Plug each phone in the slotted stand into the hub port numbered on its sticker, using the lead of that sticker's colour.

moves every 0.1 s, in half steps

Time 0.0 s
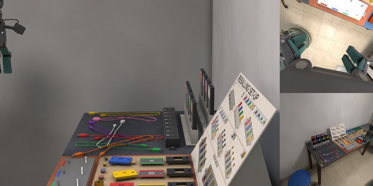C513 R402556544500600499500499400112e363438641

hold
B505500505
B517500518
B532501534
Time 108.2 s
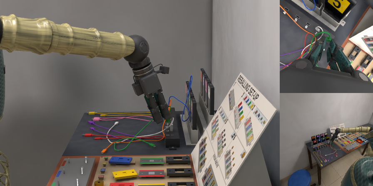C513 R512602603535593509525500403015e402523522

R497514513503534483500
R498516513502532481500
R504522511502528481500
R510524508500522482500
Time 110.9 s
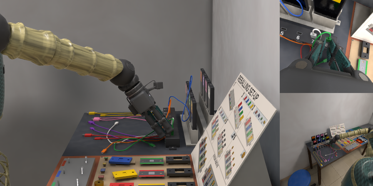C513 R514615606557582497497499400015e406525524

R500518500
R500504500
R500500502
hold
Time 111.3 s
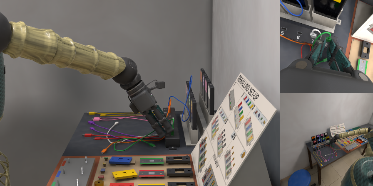C513 R515615606554584498497500400015e406524524

hold
R498498502500500500500
hold
hold
hold
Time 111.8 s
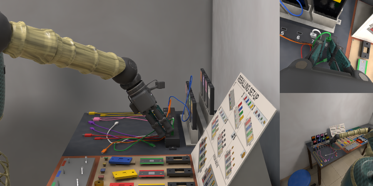C513 R515615606554584498497500400015e406524525

hold
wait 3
R498498502500500500511
hold
hold
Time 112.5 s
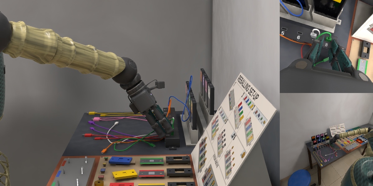C513 R514614606554584498497500400026e406524524

hold
R500500500
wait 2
R498496500
R490488502501498504500
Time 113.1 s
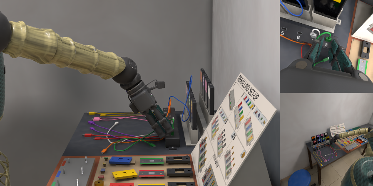C513 R514614606554584498497500400026e406524524

R482480502500496508500
R473472497498488513500
R468468494500478518500
R472472492498470521500
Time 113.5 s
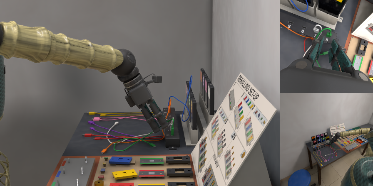C513 R509609605546589503506500400026e400526521

R477482488496468521500
R482488490496466519500
R485490489495464517500
R487492488495466515500
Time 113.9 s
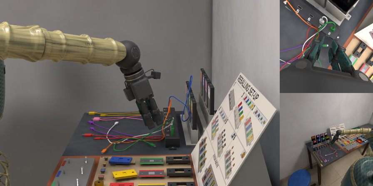C513 R505606603531594510531500405026e397527520

R490494490495466515500
R492494491493464514500e509492506
R494496491492464512500
R492498491492464512500
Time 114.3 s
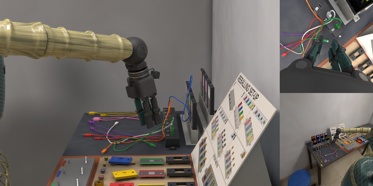C513 R503605600518598512556500417026e399525521

R494496491492464510500
R494496491490464510500
R494498493490466510500
R497500495489466508500
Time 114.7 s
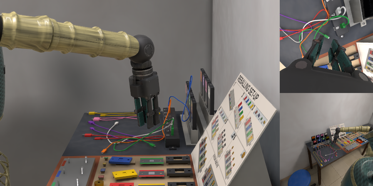C513 R502604598507599509576500435026e402520523

R496500493489464506500
R497498495489464506500
R497498495487464507500e520484516
R497498496487464505500
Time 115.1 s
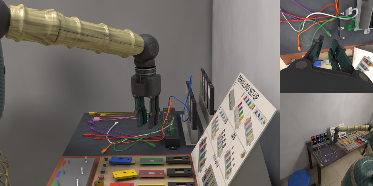C513 R501604596501600502591500458026e406516527

R497500496489464504500
R497500496489464504500
R496500499486464503500
R496500499486464501500
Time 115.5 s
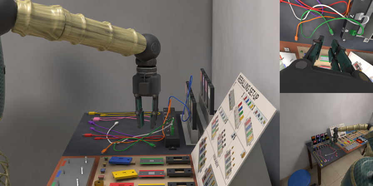C513 R501605596498600493599500484026e409512530

R496500499488464500500
R498500498488464500500e507494507
R498500500487464498500
R496500501487464498500
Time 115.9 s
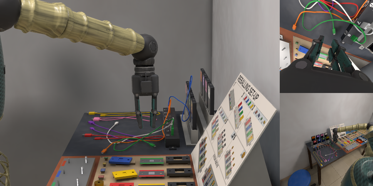C513 R500605595502599483599500512026e411510532

R494500501487464497500
R495500503487464497500
R495502503489464496500e495502495
R494500501489464494500
